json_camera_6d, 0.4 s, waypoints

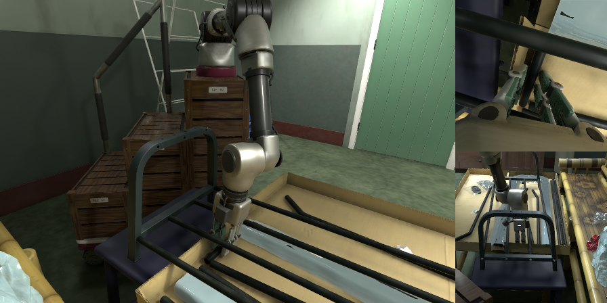R -11 245 694, -18 92 36, 79 35 -50, 26. Camera 506, 2 -93 -36
{"arm": {"position": [-0.011, 0.245, 0.694], "rotation": [0.581, -0.194, 0.790, 0.794, 0.350, -0.498], "gripper": 0.026}}

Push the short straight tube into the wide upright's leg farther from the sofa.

{"arm": {"position": [-0.012, 0.246, 0.695], "rotation": [0.580, -0.194, 0.791, 0.795, 0.349, -0.496], "gripper": 0.000}}
